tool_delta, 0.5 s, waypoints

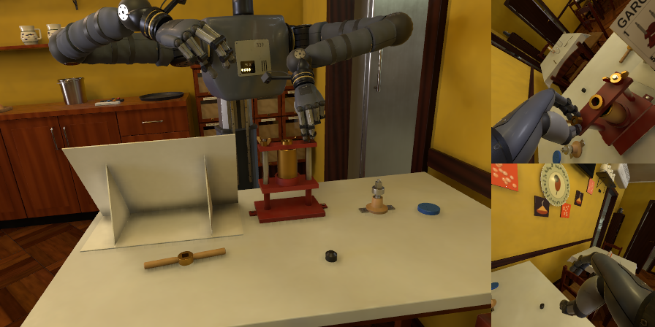R -56 31 705, 58 81 1, 49 -34 -81, 59, tips 15 10 124, 24 84 125, 6 84 125, -10 40 66, -22 39 60. L 158 236 900, 14 99 -5, 8 4 100, 11, tips 15 -33 124, 24 -58 126, 5 -60 125, -10 -43 56, -22 -42 51. Camera 465, -2 33 95, 100 6 0

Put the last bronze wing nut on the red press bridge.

R500500500500500500499t500500500i500500500m500500500r500500500l500500500 L499500501500500500510t500505500i499494500m500494500r500500500l501501501
